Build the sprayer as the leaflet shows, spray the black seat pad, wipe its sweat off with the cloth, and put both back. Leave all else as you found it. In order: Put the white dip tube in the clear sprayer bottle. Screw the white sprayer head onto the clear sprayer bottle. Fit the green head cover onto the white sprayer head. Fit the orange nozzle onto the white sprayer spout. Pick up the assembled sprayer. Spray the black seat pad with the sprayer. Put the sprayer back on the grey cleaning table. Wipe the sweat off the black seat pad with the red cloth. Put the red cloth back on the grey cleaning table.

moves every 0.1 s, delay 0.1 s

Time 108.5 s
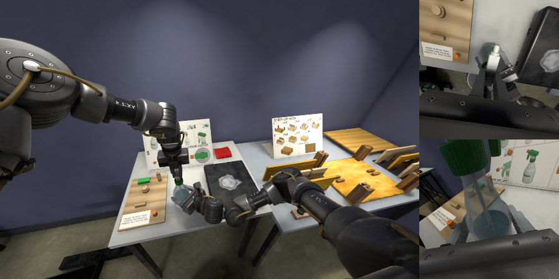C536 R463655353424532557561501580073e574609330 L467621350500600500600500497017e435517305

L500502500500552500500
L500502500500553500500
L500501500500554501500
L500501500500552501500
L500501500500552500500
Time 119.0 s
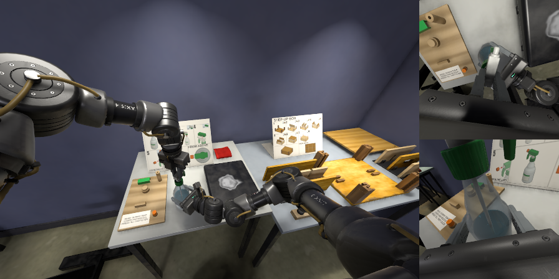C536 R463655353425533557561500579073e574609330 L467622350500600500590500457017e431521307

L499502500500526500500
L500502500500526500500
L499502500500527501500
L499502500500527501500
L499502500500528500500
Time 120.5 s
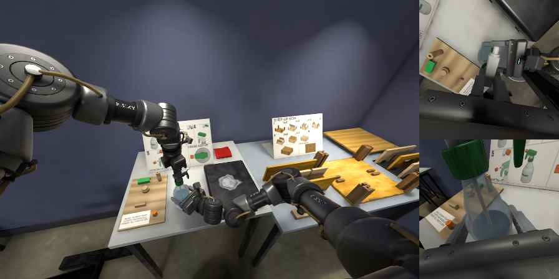C536 R464655353427533559563500578075e573609329 L467622350501600499560499420017e433519306

hold
L500500500500503500500
hold
hold
hold
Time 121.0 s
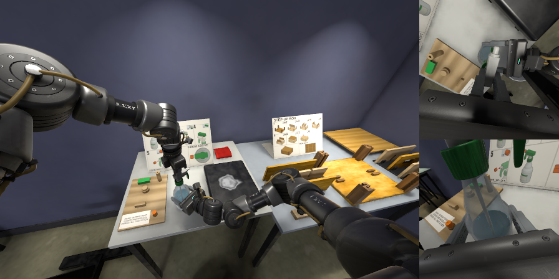C536 R464655353427533560563500578075e573610329 L467622350501600500559499419017e432519306

hold
hold
hold
hold
hold
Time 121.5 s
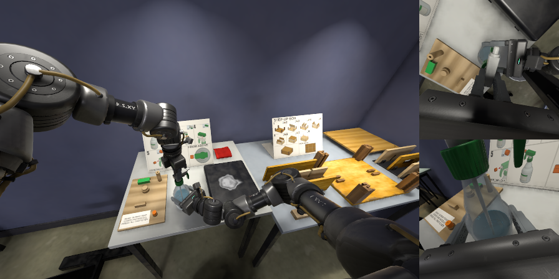C536 R464655353427533560563500578075e573610329 L467622350501600500559499419017e432519306

hold
hold
hold
hold
hold
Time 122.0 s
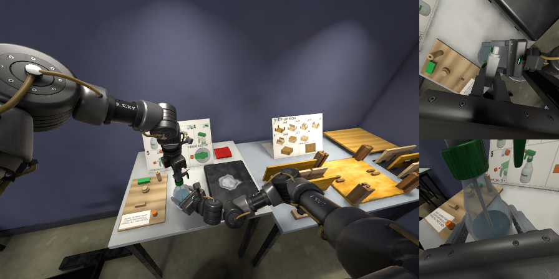C536 R464655353427533559563500578075e573609329 L467622350501600500559499419017e432519306

hold
hold
hold
hold
hold
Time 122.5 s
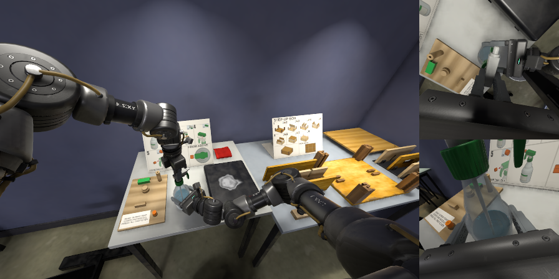C536 R464655353427533559563500578075e573609329 L467622350501600500559499419017e432519306

hold
hold
hold
hold
L499500500
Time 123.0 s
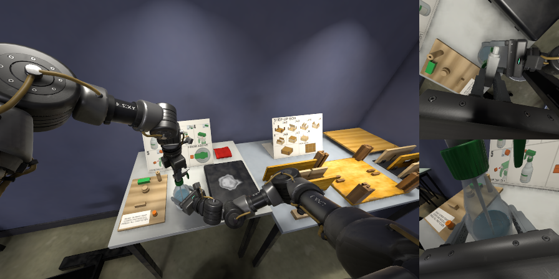C536 R464655353426533559563500578075e573609329 L467622350501600500559499419017e432519306

hold
hold
hold
hold
hold
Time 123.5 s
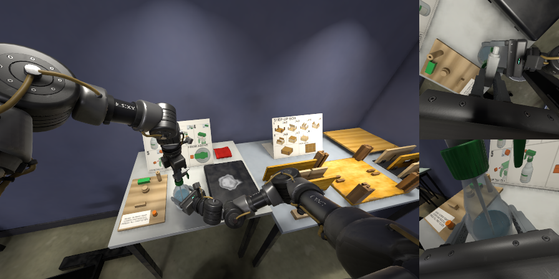C536 R464655353427533559563500578075e573609329 L467622350501600500559499419017e432519306

hold
hold
hold
hold
hold
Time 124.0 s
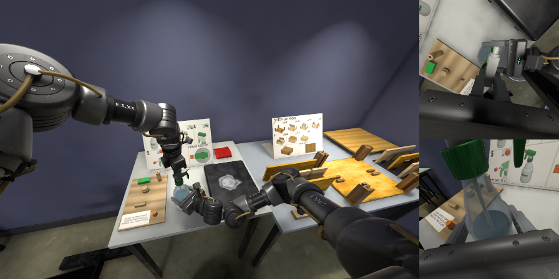C536 R464655353426533559563500578075e573609329 L467622350501600500559499419017e432519306

hold
hold
hold
hold
hold
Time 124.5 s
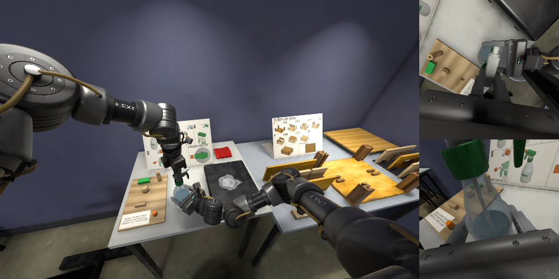C536 R464655353426533559563500578075e573609329 L467622350501600500559499419017e432519306

hold
hold
hold
hold
hold
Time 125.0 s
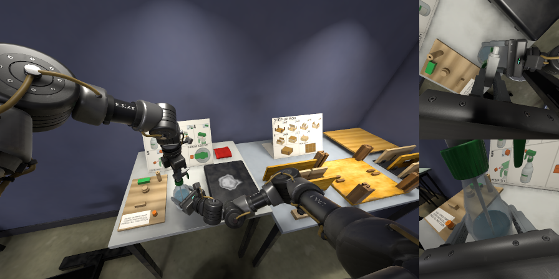C536 R464655353426533559563500578075e573609329 L467622350501600500559499419017e432519306

hold
hold
hold
hold
L500500500500503501529
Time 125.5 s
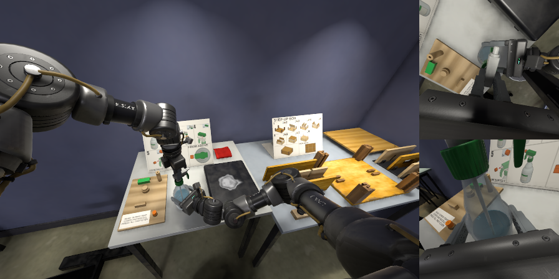C536 R464655353426533559563500578075e573609329 L467622350501600500559499419017e432519306

hold
hold
hold
hold
L500497500500500500500e496501500
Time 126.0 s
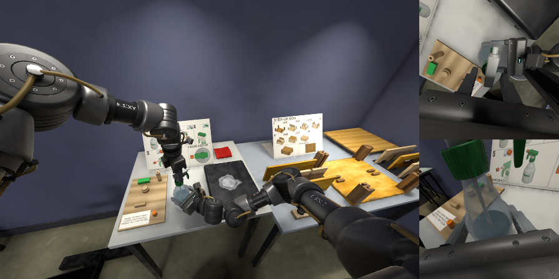C536 R463655353425532558561500579075e574609329 L467622350500600500557499418046e433519306

L500492500e495500500
L496487501e492497498
L491483502500501500500e489495497
L482484505500503500500e483499498
L471489508500505500500
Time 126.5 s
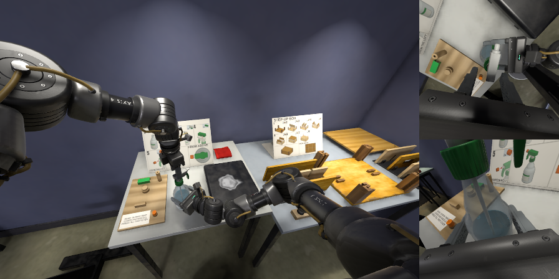C536 R463655353425532558561500579075e574609329 L466617351501600500557499418046e429518306

L462499511500506500500e476505499
L454507514500507501500e471516502
L452517514500507501500e469525504
L453524514500508500500e471528504
L456530512500508500500e475531505
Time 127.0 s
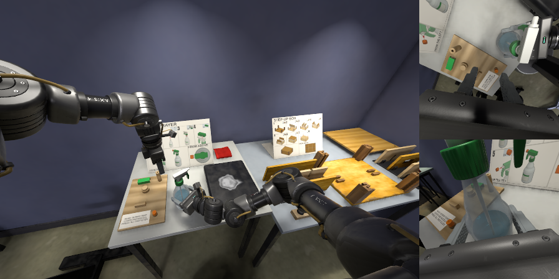C536 R464655353425533558561500579075e574609330 L443619357500600500546500411046e413527307

L459534512500508500500e479534505
L460537511500508501500e483537505
L462538512501508501500e487536504
L463541511501508500500e488538503
L467541510501507500500e494539503
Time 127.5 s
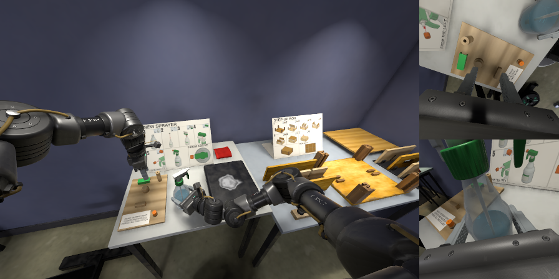C536 R464655353425533558561500579075e574609329 L422638364500600500532500405046e405546309

L472541507500505500500e498540503
L479538506500504500500
L485530505501503501500
L491521503501502501500e503521501
L496512501
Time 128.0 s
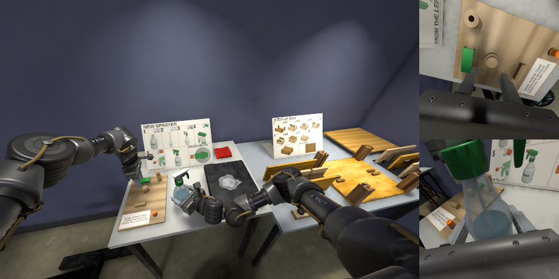C536 R464655353425533558561500579075e574609329 L411655367500600500525500403046e405560310

hold
L500500501
hold
hold
R500500499 B501500500
